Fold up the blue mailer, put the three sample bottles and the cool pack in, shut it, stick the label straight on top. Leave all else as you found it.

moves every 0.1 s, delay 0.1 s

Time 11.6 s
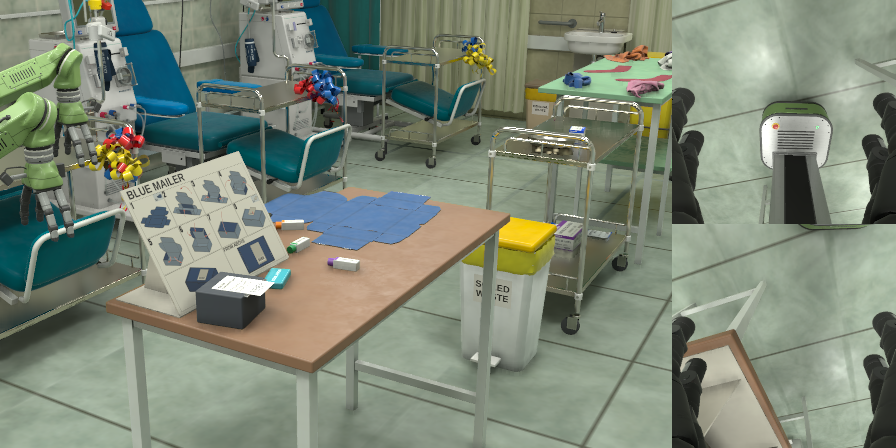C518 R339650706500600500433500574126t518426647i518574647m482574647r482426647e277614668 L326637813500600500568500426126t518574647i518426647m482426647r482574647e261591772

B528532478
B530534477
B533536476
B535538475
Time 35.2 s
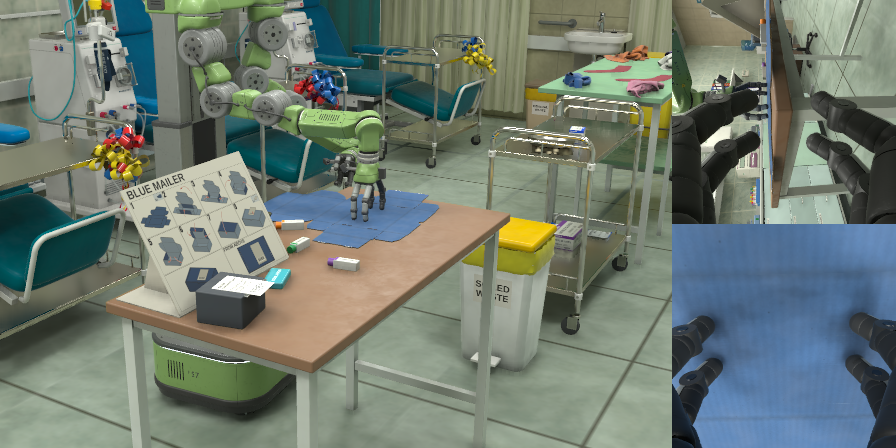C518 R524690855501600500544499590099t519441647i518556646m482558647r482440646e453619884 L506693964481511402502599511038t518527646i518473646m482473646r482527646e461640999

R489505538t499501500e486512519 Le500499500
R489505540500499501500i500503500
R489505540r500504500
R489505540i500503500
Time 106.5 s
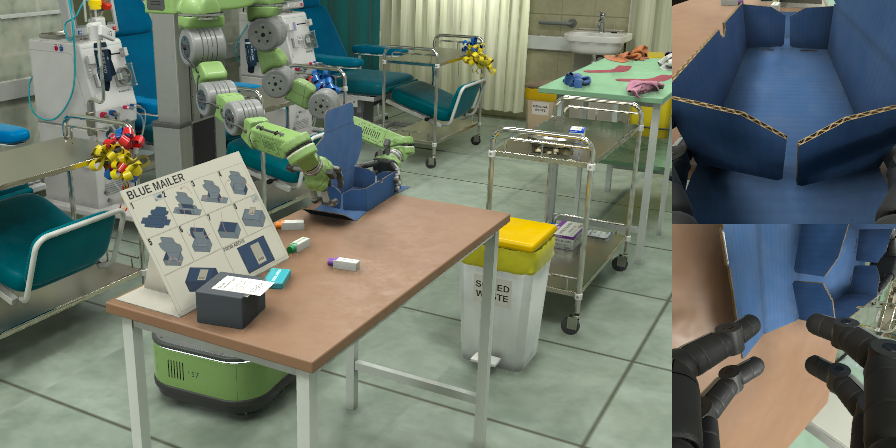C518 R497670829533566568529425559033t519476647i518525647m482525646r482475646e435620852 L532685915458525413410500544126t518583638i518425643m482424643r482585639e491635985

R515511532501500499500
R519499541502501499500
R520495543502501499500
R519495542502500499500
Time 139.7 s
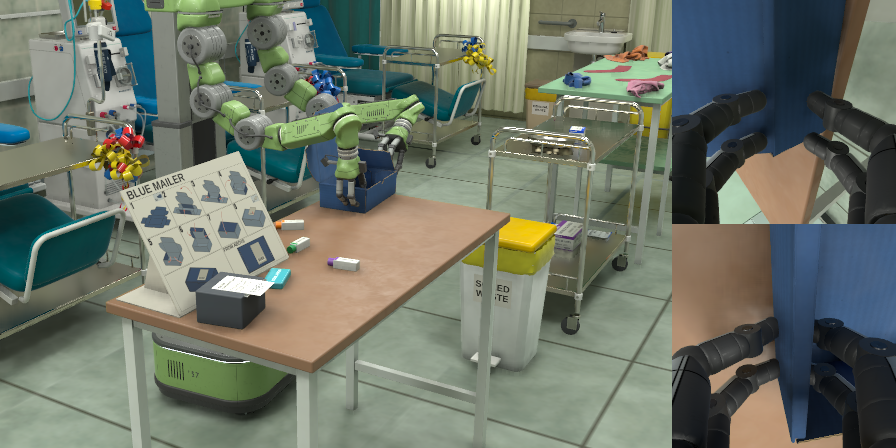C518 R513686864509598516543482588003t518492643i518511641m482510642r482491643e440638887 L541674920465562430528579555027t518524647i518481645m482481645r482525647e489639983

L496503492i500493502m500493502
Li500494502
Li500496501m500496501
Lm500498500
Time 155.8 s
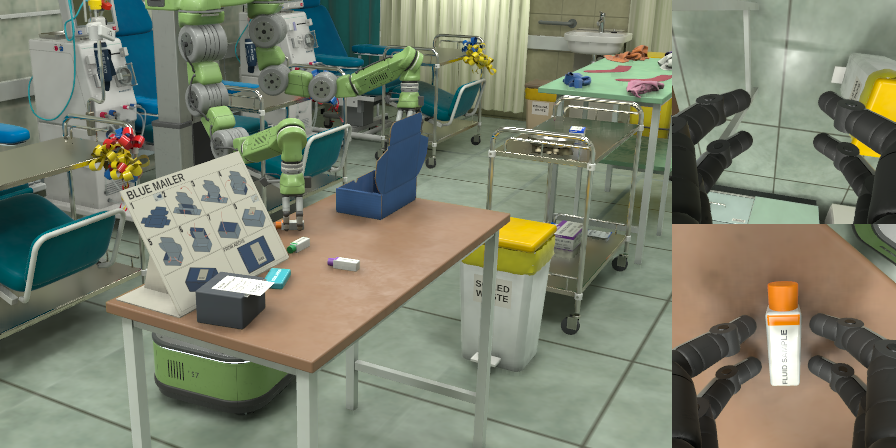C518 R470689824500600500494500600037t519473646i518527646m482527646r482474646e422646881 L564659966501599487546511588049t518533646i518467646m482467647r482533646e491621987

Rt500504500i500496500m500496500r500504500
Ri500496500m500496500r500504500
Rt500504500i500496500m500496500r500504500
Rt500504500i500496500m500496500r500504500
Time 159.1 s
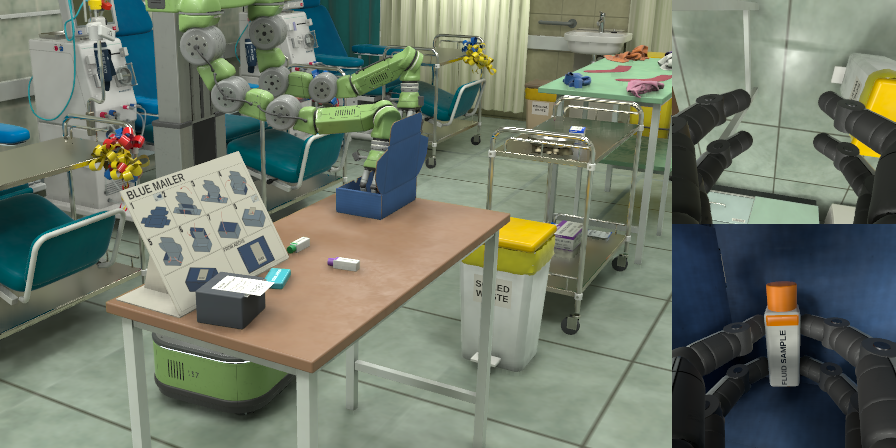C518 R529686866487597479550525583019t519482646i518517646m482517646r482482646e461625894 L564659966501599487546511588049t518533646i518467646m482467647r482533646e491622987

R498501500
Re504479498
Re504479498
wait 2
Rt500505499i500493498m500493498r500508498
R499498500t501500500i500499500m500499500r500501500
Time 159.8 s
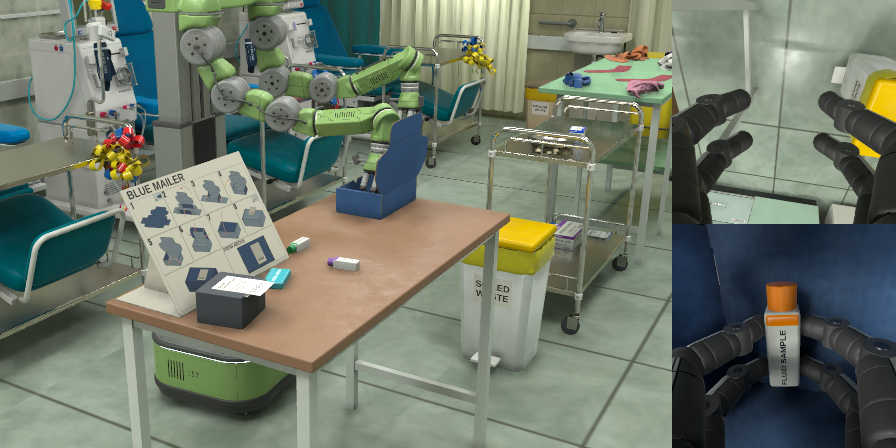C518 R529688866488597479550524583019t519482646i518517646m482517646r482482646e461625894 L564659966501599487546511588049t518533646i518467646m482467647r482533646e491622987

Rt500499500i500501500m500501500r500499500
R499495500t500499500i500502500m500502500r500499500
R498484500t500498500i500502500m500502500r500498500
R498471500t500497500i500502500m500502500r500497500
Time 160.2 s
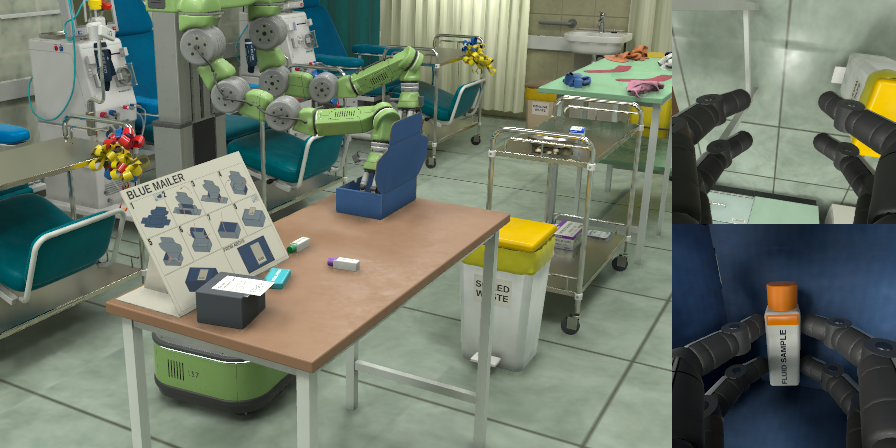C518 R529686866488597479550524583023t519480646i518520646m482520646r482480647e461625894 L564659966501599487546511588049t518533646i518467646m482467647r482533646e491622987

R498464500t500494500i500506500m500506500r500494500
R499463500
R499465500i500505500r500496500
R496467497
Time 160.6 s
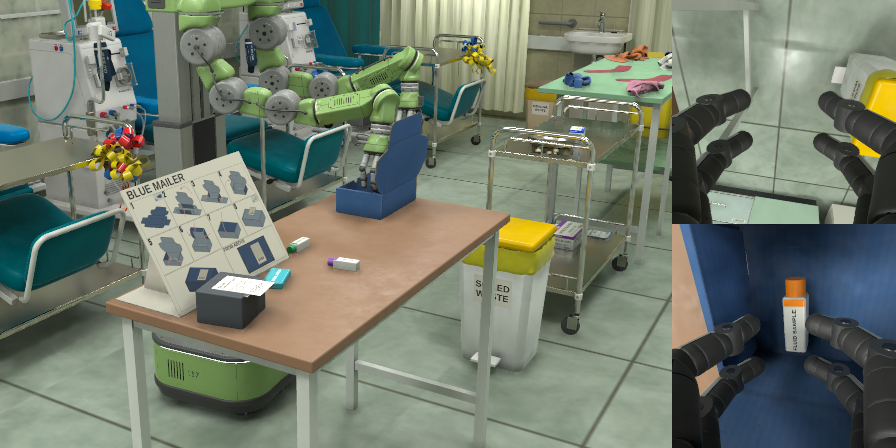C518 R529672866489597479550524583034t519475646i518525646m482525646r482475647e461620894 L564659966501599487546511588049t518533646i518467646m482467647r482533646e491622987

R483477485503500499500t500499500m500501500
R469489471505500498500r500499500
R462495464506500497500
R462496463506500497500
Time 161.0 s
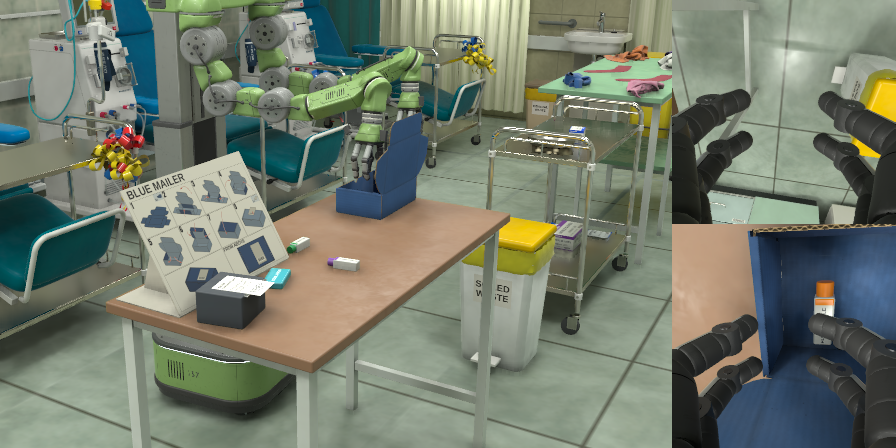C518 R521664858491598483550519584036t519474646i518526646m482526646r482474647e456618891 L564659966501599487546511588049t518533646i518467646m482467647r482533646e491622987

R462496464506500497500
R463496465506500498500
R463496465506500498500
R463496465505500497500e479496485 Le501501499
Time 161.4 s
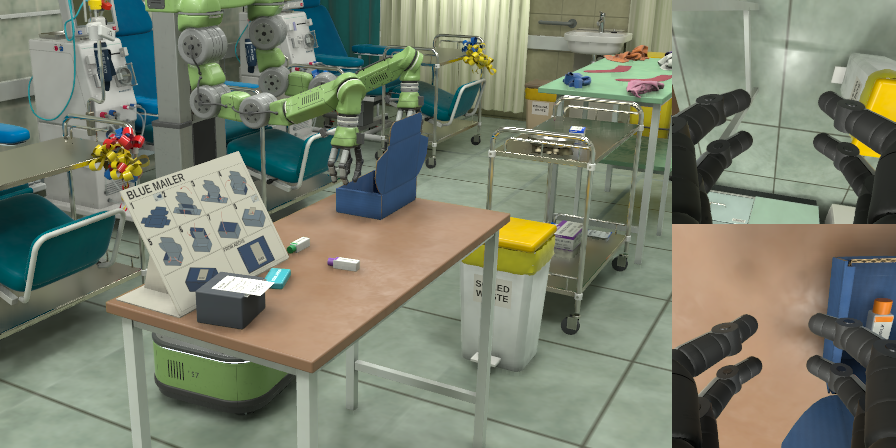C518 R505662843496600492551509586036t519474646i518526646m482526646r482474647e444621884 L564659966501599487546511588049t518533646i518467646m482467647r482533646e491622987

R462496465505500497500
R465496468505500498500
R478497480503500499500
R492498493
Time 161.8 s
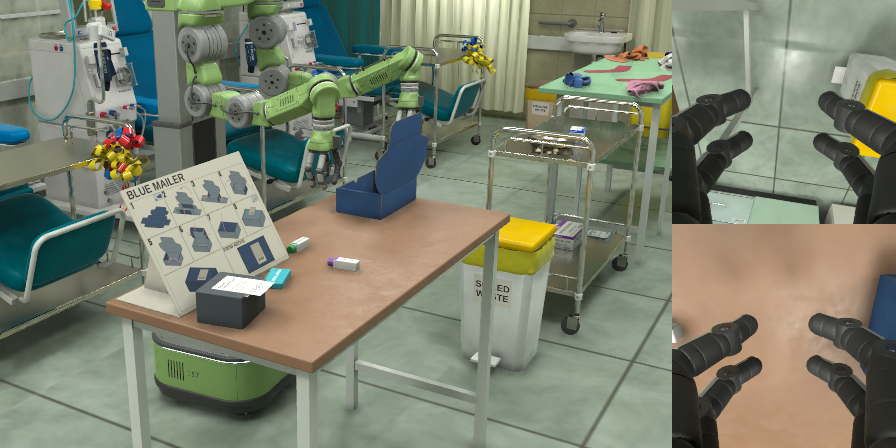C518 R491661829500600500551500586036t519474646i518526646m482526646r482474647e435620878 L564659966501599487546511588049t518533646i518467646m482467647r482533646e491622987

hold
hold
hold
hold
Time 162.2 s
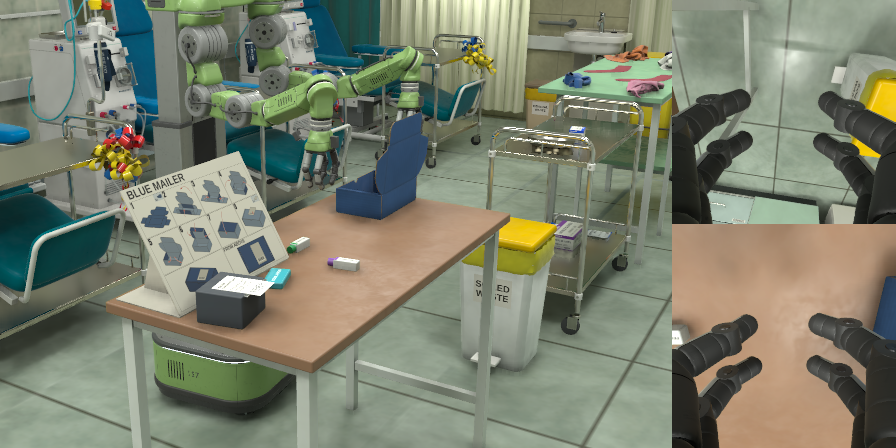C518 R490660829500600500551500586036t519474646i518526646m482526646r482474647e434619877 L564659966501599487546511588049t518533646i518467646m482467647r482533646e491622987

B502497502
B507488506
B515475513
B523463519
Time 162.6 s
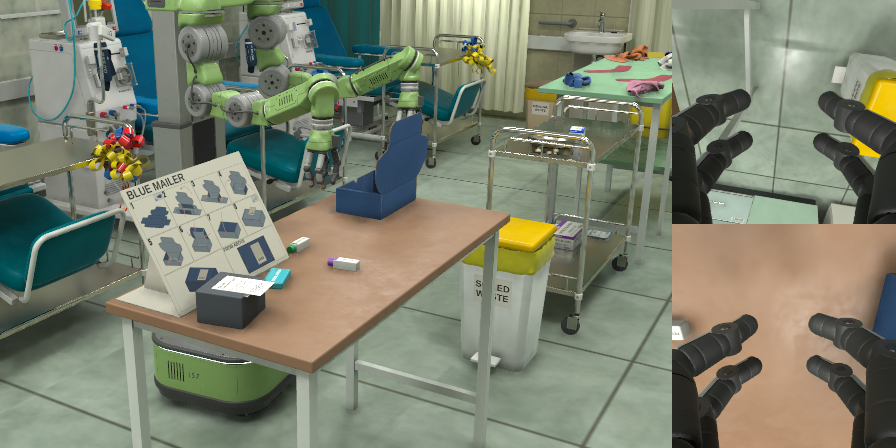C518 R492659827500600499550501587036t519474646i518526646m482526646r482474647e435619875 L564659965501599487545511588049t518533646i518467646m482467647r482533646e491622985

B528455523
B531451525
B531451525
B527456522
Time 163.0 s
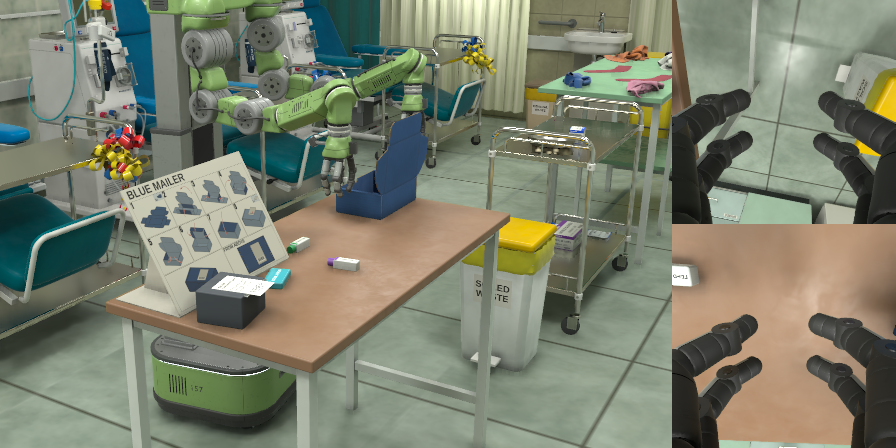C518 R504661809500600500544500590036t519474646i518526646m482526646r482474647e443619856 L566659952502599488539510591049t518533646i518467646m482467647r482533646e492622970

R498497505 B521465518
L498499505 B514477513
B506490506
hold
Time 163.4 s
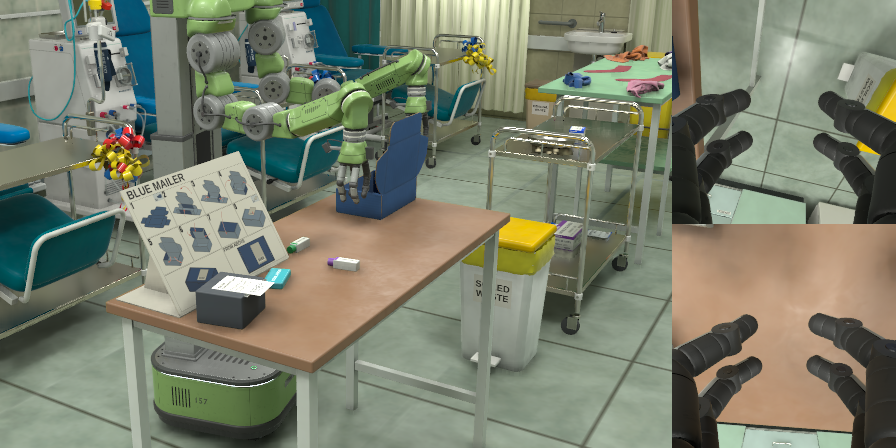C518 R513661798500600500539500592036t519474646i518526646m482526646r482474647e450619841 L568659944503599488535510593049t518533646i518467646m482467647r482533646e493622957

hold
hold
hold
hold
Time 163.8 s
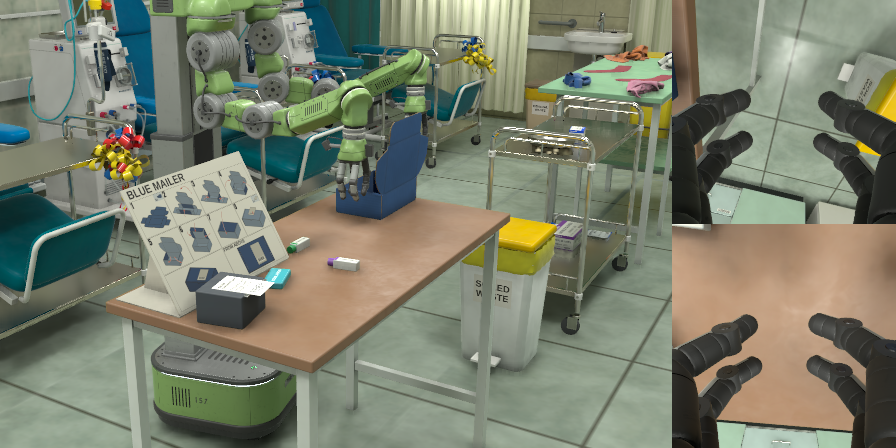C518 R512660800500600500539500592036t519474646i518526646m482526646r482474647e450619841 L568659946503599487535511593049t518533646i518467646m482467647r482533646e493622957

hold
hold
hold
hold
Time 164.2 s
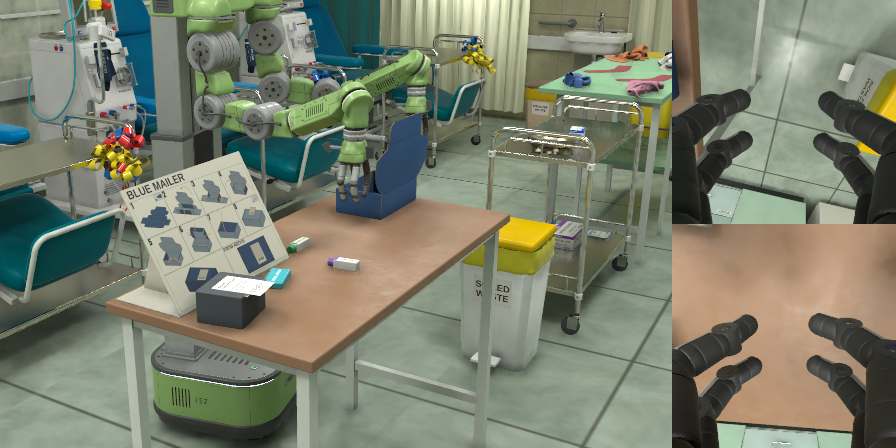C518 R513661799500600500539500592036t519474646i518526646m482526646r482474647e451619840 L568659944503599488535511593049t518533646i518467646m482467647r482533646e493622956

hold
R482506492500480500500t500495500i500505500m500506500r500495500e491505500
R465513484500460500500t500491500i500509500m500510500r500491500e479511501
R457516480500452500500m500509500e475513501
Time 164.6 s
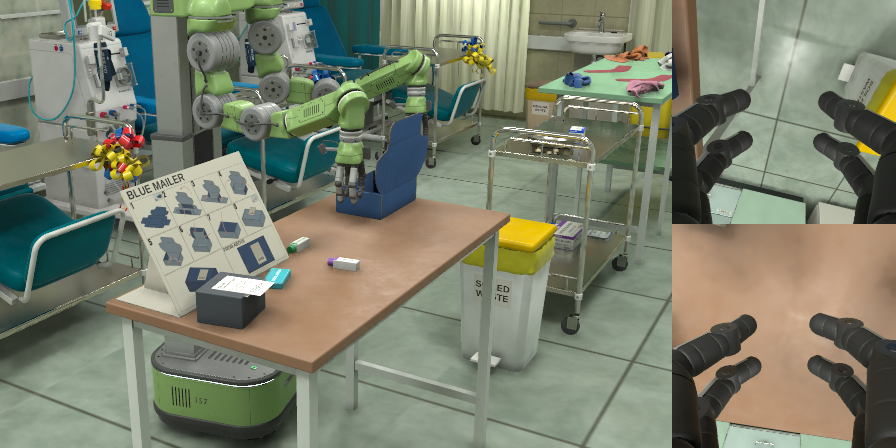C518 R508662797500600500521500598041t519471647i518528647m482528646r482472647e449620841 L568659945503599488535511593049t518533646i518467646m482467647r482533646e493622956

R456515480500450500500e477516501 Le501499500
R457516481500450500500e479517501 Le501498500
R458516482500451500500
R458516481499450501500i500501500
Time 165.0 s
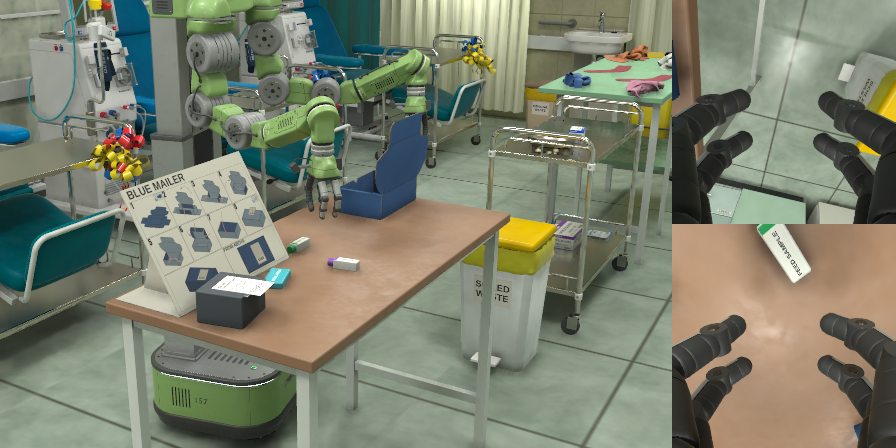C518 R490669789501600500451500587054t519465646i518535646m482535646r482465647e438627841 L568659945503599488535511593049t518533646i518467646m482467647r482533646e493621956

R461515482499453501500
R475509489500471501500
R491502497500489500500
hold
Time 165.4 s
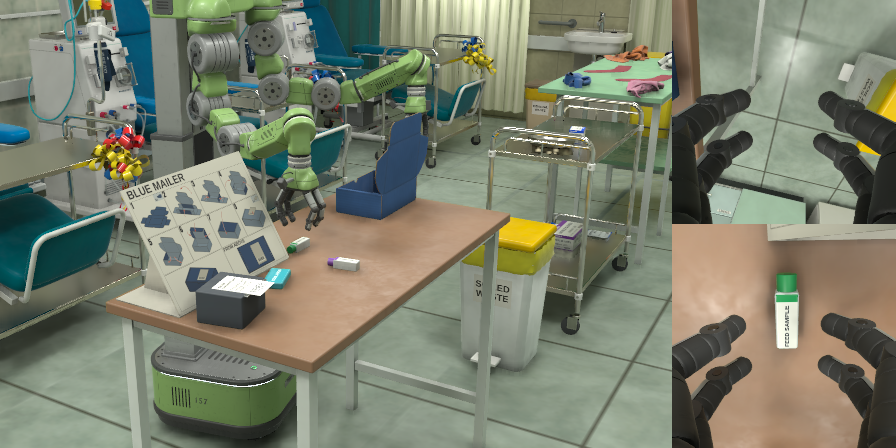C518 R477674783500600500414500551054t519465646i518535646m482535646r482465647e432634841 L568659945503599488535511593049t518533646i518467646m482467647r482533646e493621956

hold
hold
hold
R498512501500502500500t500505500i500495500m500495500r500505500
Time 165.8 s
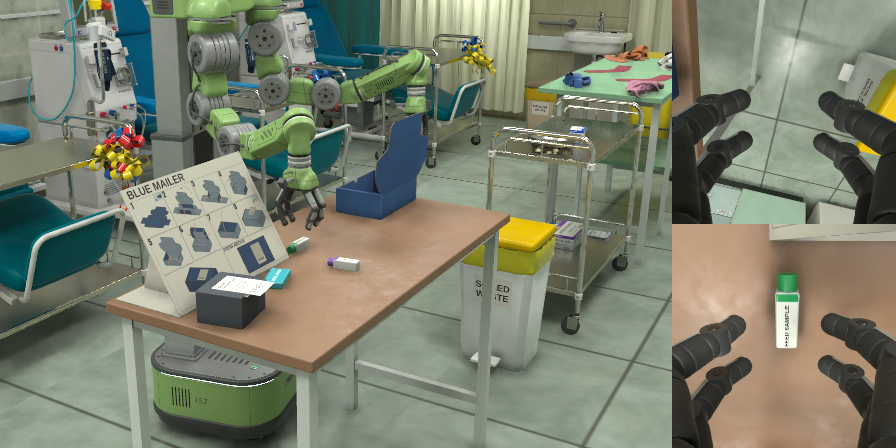C518 R477674783500600500413500550054t519465646i518535646m482535646r482465647e432634841 L568659945503599488535511593049t518533646i518467646m482467647r482533646e493621956

R497524503500503500500
R497529502r500505500
R499527501t500505500i500495500m500495500r500505500
R499521501t500505500i500495500m500495500r500505500
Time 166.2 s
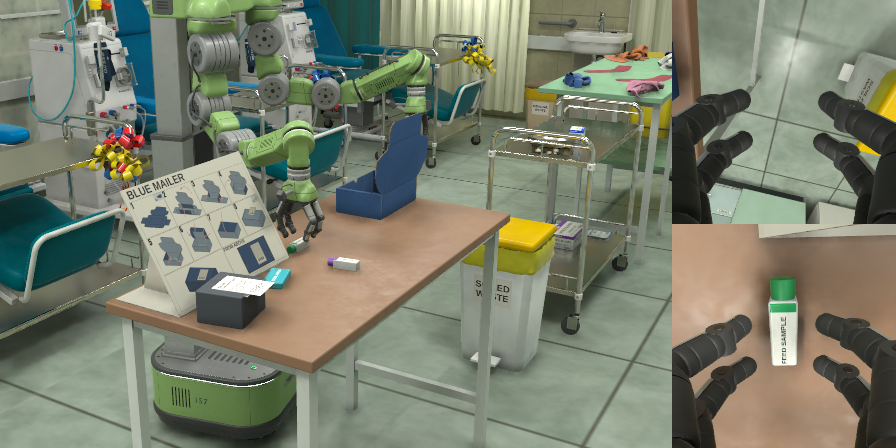C518 R477684784500600500415500552045t519469646i518531646m482531646r482469647e431639843 L568659945503599488535511593049t518533646i518467646m482467647r482533646e493621956

R499514501t500505500i500495500m500495500r500505500
R499507500t500505500i500495500m500495500r500505500
Rt500505500i500495500m500495500r500505500
Rt500505500i500495500m500495500r500505500
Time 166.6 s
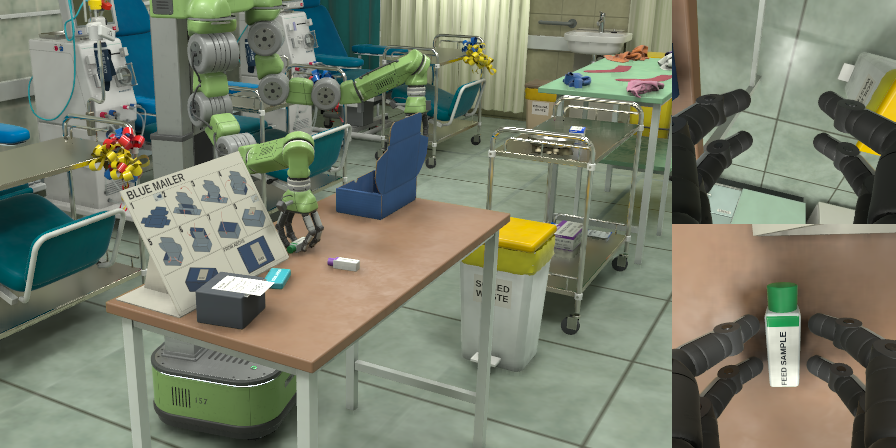C518 R477690784500600500415500552033t519476646i518525646m482525646r482475647e430642844 L568659945503599488535511593049t518533646i518467646m482467647r482533646e493621956

R499499501t500505500i500495500m500495500r500505500
Rt500505500i500495500m500495500r500505500
Rt500505500i500495500m500495500r500505500
Rt500505500i500495500m500495500r500505500
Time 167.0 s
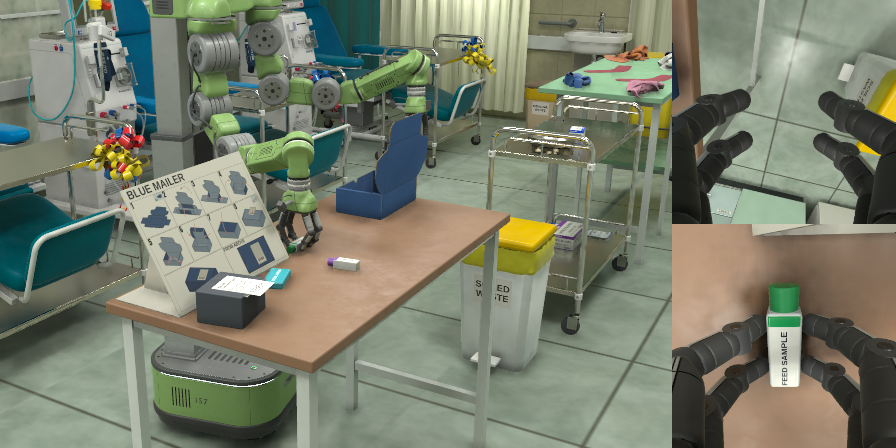C518 R477689784500600500415500552022t519482647i518520647m482520646r482481647e430642844 L568659945503599488535511593049t518533646i518467646m482467647r482533646e493621956

Rt500501500i500499500m500499500r500501500
Rt500505498i500492497m500493497r500507497
Rt500509496i500486495m500487495r500513495
R499497500t500512495i500482493m500483493r500517493
R499484500
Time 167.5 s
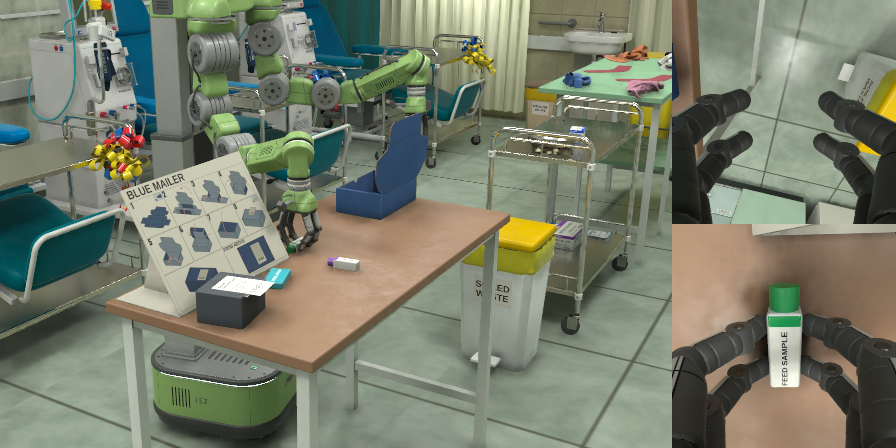C518 R477689784500600500415500552019t519483646i518519647m482518646r482483646e430642844 L568659945503599488535511593049t518533646i518467646m482467647r482533646e493621956

R499470501
R500460501500502500500
R500455502500504500500
R506456510501508499500
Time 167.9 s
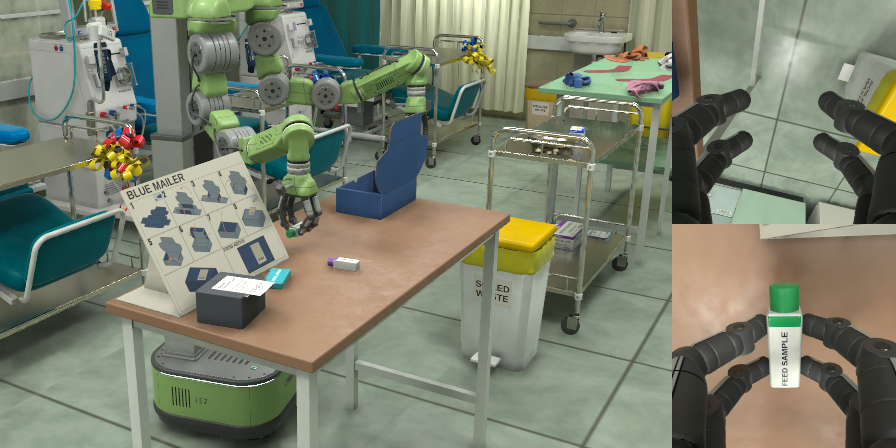C518 R477676784500600500416500554019t519484646i518518646m482518646r482483646e431637843 L568659945503599488535511593049t518533646i518467646m482467647r482533646e493621956

R512461521502512499500
R519476533503516499500e500471513 Le501501500
R525490542503518498500
R528498546503519498500e500496516
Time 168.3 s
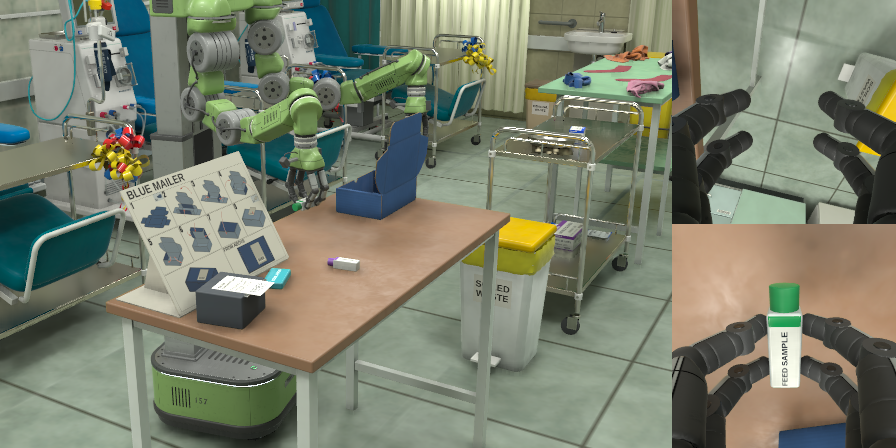C518 R483663794502600502428500569019t519484646i518518646m482518646r482483646e431625845 L568659945503599488535511593049t518533646i518467646m482467647r482533646e493621956

R528501546503519498500e502503513
R528500546504519499500e504503511
R528500546504519499500e505502509
R527500546504519499500e506501509
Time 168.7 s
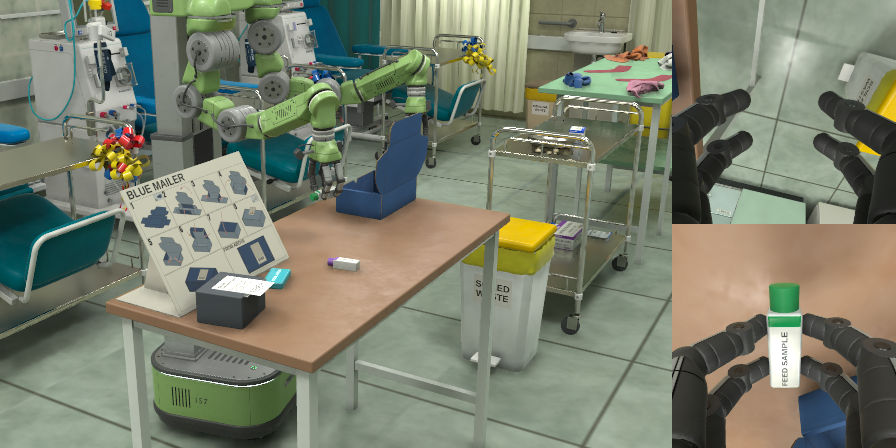C518 R496663814505600505450499586019t519484646i518518646m482518646r482483646e432624852 L568659945503599488535511593049t518533646i518467646m482467647r482533646e493622956

R527500546505519499500e508501508
R528500545505519499500
R528500545505519499500
R528499545505519499500e513499507
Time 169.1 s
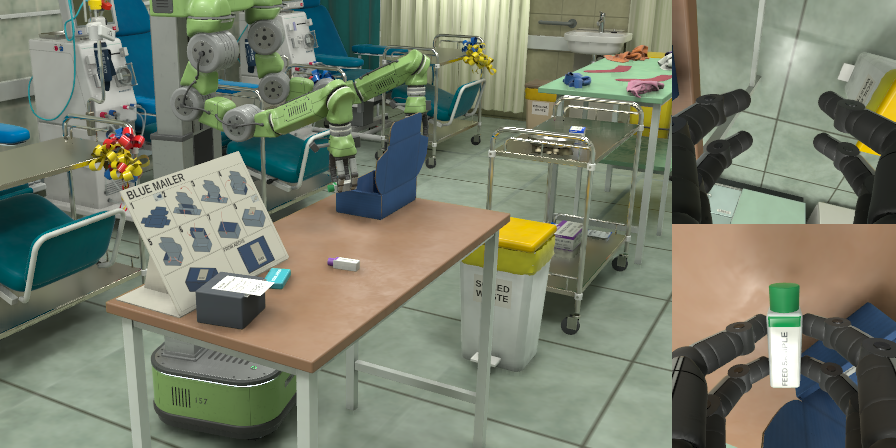C518 R508663834507599508476494597019t519484646i518518646m482518646r482483646e435624856 L568659945503599488535511593049t518533646i518467646m482467647r482533646e493622956

R528499546505519500500e515500507
R528499546505519500500e517498507
R528499545505518501500e518495508
R528500545506518501500e520494509
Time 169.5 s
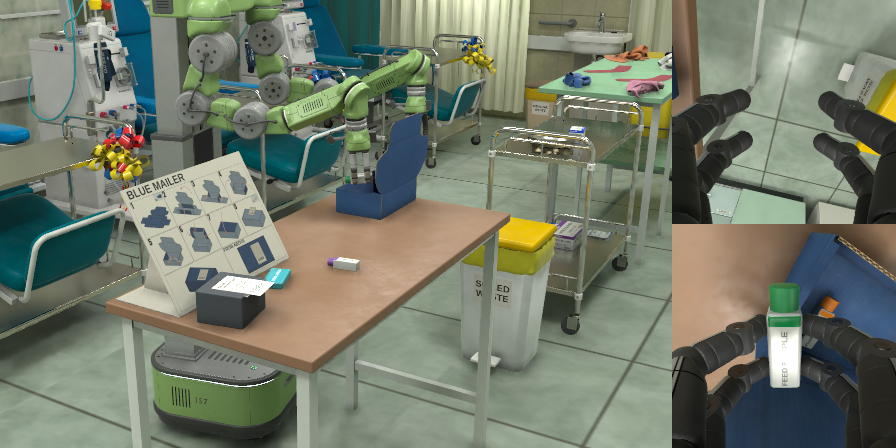C518 R521663853510599512504487599019t519484646i518518646m482518646r482483646e441623859 L568659945503599488535511593049t518533646i518467646m482467647r482533646e493622956

R528500545506519501500e521494510
R528499545506519501500e522494511
R528500545505518501500e524494512
R527504543505518502500e523494512
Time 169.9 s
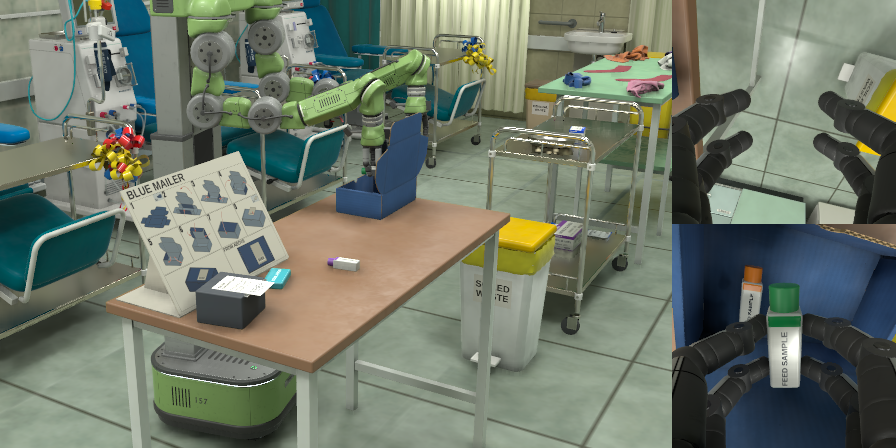C518 R533663873511598517531481593019t519484646i518518646m482518646r482483646e450620863 L568659945503599488535511593049t518533646i518467646m482467647r482533646e493622956

R524509539505517502500e521496512
R516517527504511501500e514504508 Le501499500
R508526513502506500500
R502531503
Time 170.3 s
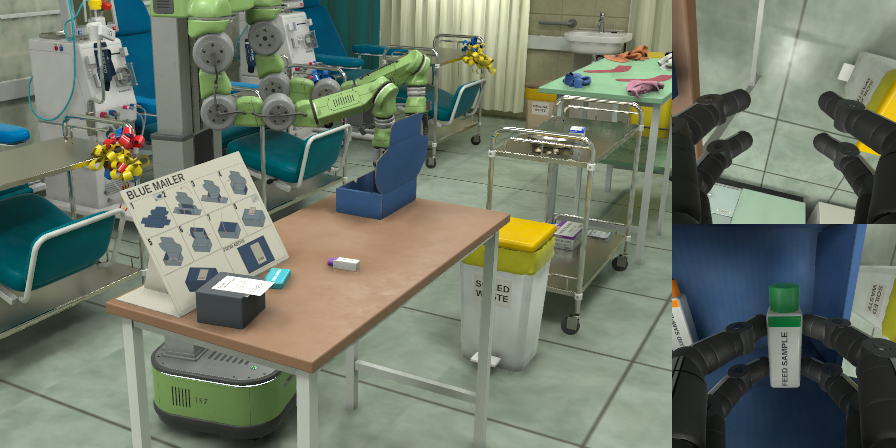C518 R542669887511597520549477584019t519484646i518518646m482518646r482483646e458619868 L568659945503599487535511593049t518533646i518467646m482467647r482533646e493622956

R500532500
R498533499
R499531499
R499523499
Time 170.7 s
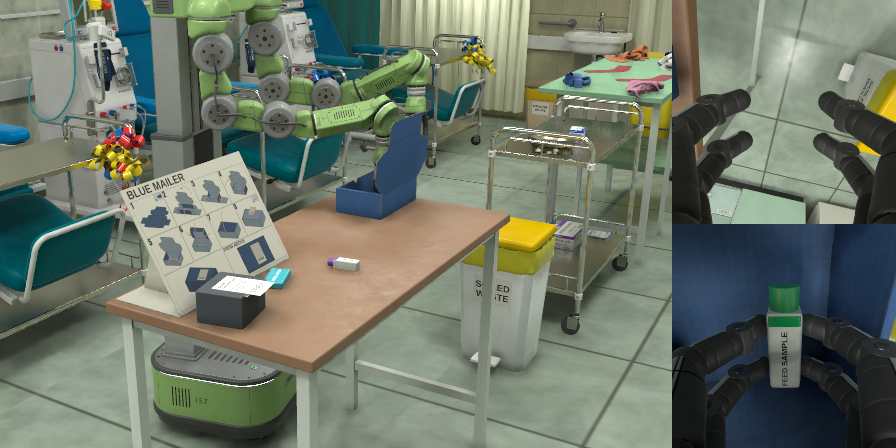C518 R543683888512597520550477583019t519484646i518518646m482518646r482483646e458625869 L568659945503599488535511593049t518533646i518467646m482467647r482533646e493622956

R499512499
R499504499
R498501499
hold
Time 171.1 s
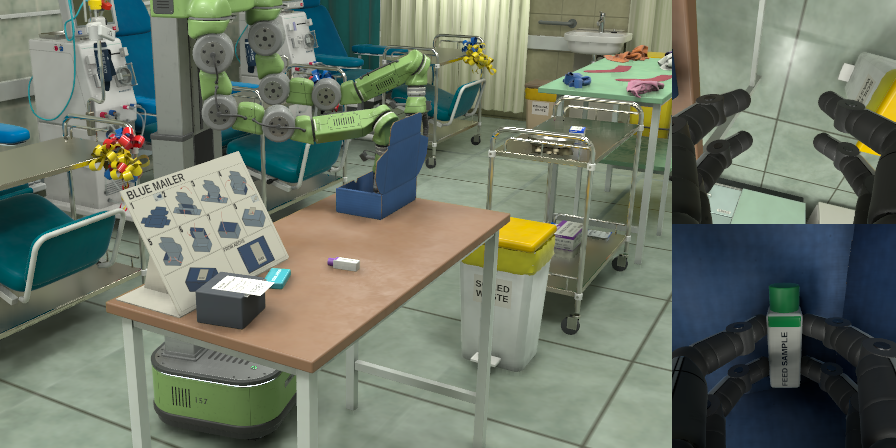C518 R543688888512597520550477583019t519484646i518518646m482518646r482483646e458627869 L568659945503599487535511593049t518533646i518467646m482467647r482533646e493622956

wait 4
R499499499
hold
hold
hold
Rt500506498i500491497m500492498r500508498
R499498499t500499500i500499500m500499500r500501500
Ri500501500m500501500r500499500
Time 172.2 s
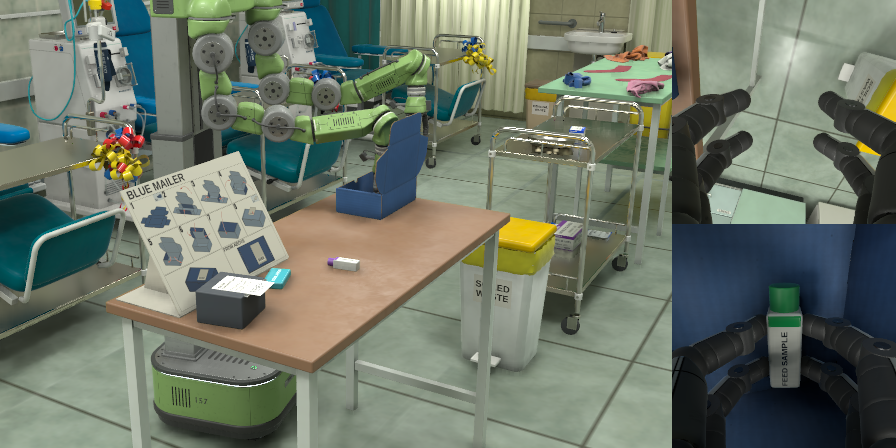C518 R543688887512597520550477583019t519483646i518518646m482518646r482483646e458627869 L568659945503599488535511593049t518533646i518467646m482467647r482533646e493622956

R499495500t500499500i500502500m500502500r500499500
R498484500t500498500i500502500m500502500r500498500
R498470499t500497500i500503500m500502500r500497500
R499464499t500491500i500508500m500508500r500492500
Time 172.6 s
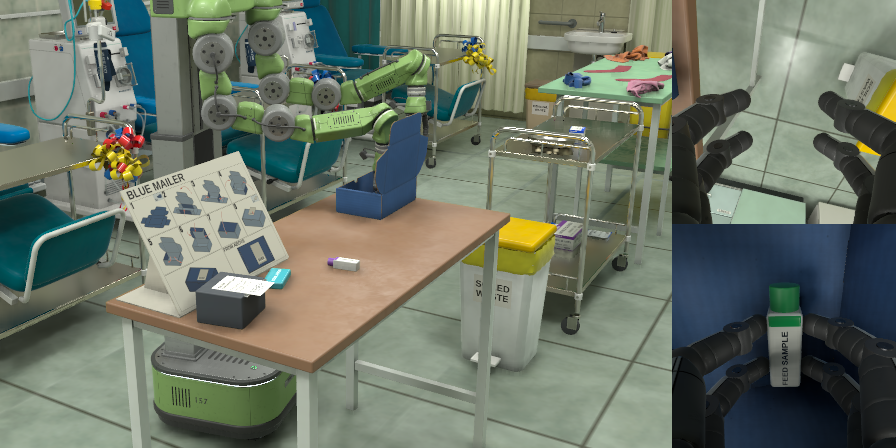C518 R543685887512597520550477583023t519481647i518521647m482520646r482481647e458626869 L568659945503599488535511593049t518533646i518467646m482467647r482533646e493622956

R499463500t500487500i500513500m500514500r500487500
R499463500t500487500i500512500m500513500r500486500
R497465497
R487475483499499500500t500496500i500504500m500504500
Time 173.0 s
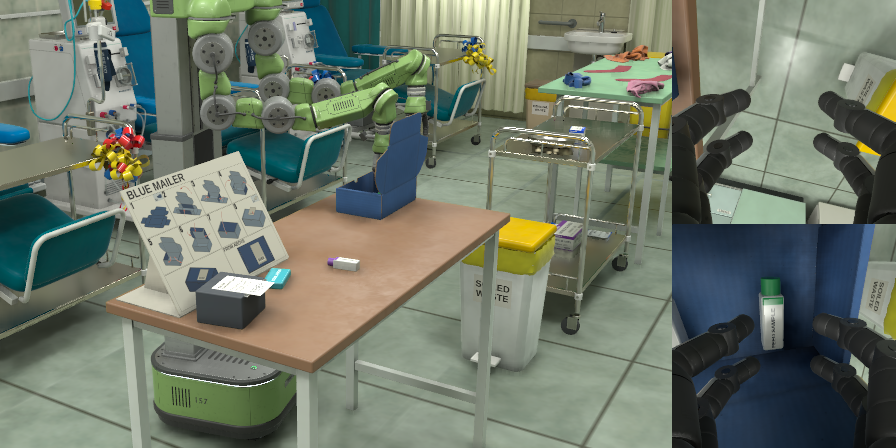C518 R543670887512597520550476583046t519469647i518531647m482531647r482470647e458620869 L568659945503599487535511593049t518533646i518467646m482467647r482533646e493622956

R475486467498498500500
R467494458498498500500
R466498455498498501500
R466501455497498501500
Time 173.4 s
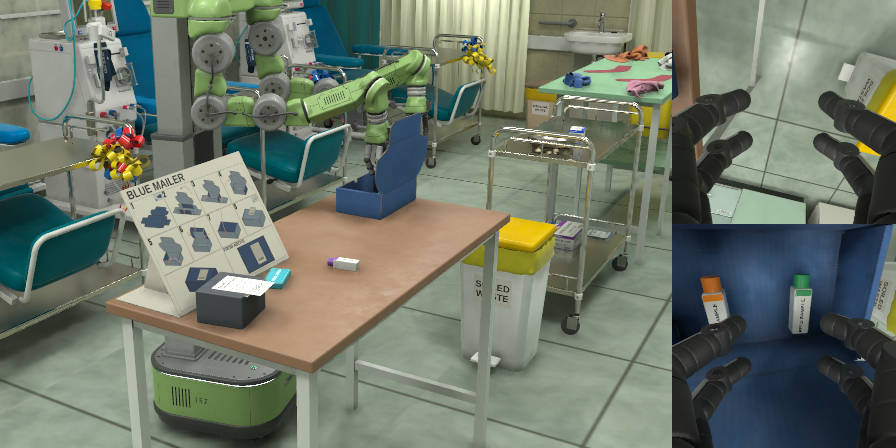C518 R534663876513597518548478585054t519465647i518535647m482535647r482465647e451619865 L568659945503599487535511593049t518533646i518467646m482467647r482533646e493622956

R466501456497498501500
R466501456497498501500
R466501455497498501500
R467501454497498501500
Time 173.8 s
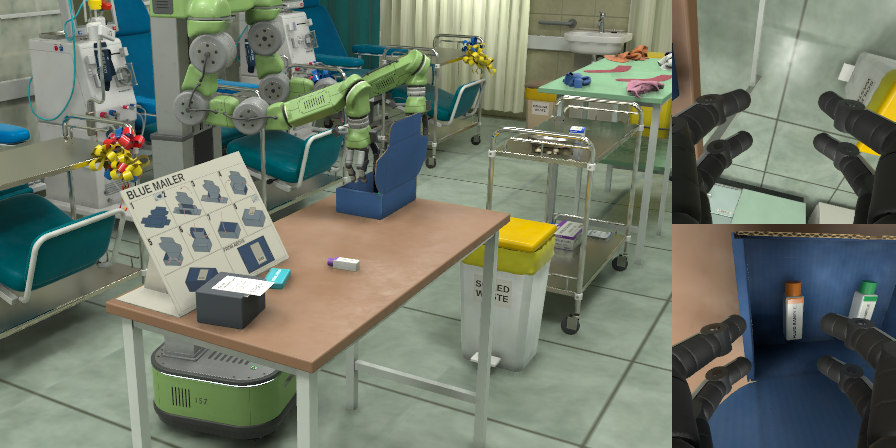C518 R520663857512598515546481587054t519465647i518535647m482535647r482464647e439620861 L568659945503599487535511593049t518533646i518467646m482467647r482533646e493622956

R469501453497498501500
R476503451496497501500
R484505448496498500500
R492506446497498500500
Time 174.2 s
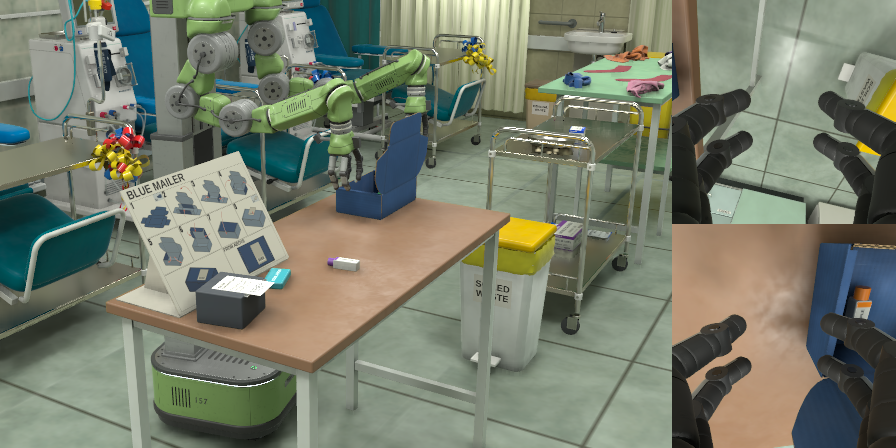C518 R508663838511599512543485589054t519465647i518535647m482535647r482464647e432621858 L568659945503599487535511593049t518533646i518467646m482467647r482533646e493622956

R497507445497498501500
R500507444496498501500
R500507445496498500500
R500507445496498499500
